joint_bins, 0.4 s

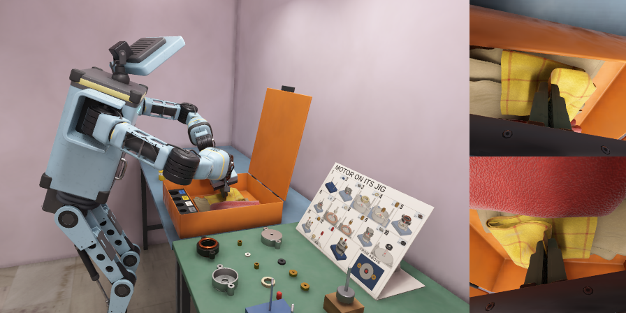R joints 88 36 -90 96 79 -52 -46, 506 -76 74, 13 46 -88, -95 -20 -25, 3. L joints 100 22 -104 102 60 -62 9, 486 24 78, 29 -19 -94, 95 19 26, 3. Torso joints 462. Base. Camera 291 -1415 642, 18 94 -28, 98 -17 5

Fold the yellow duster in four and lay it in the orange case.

128 131 123 132 135 130 127 5 126 127 127 132 130 125 131 0 128 128 128 128
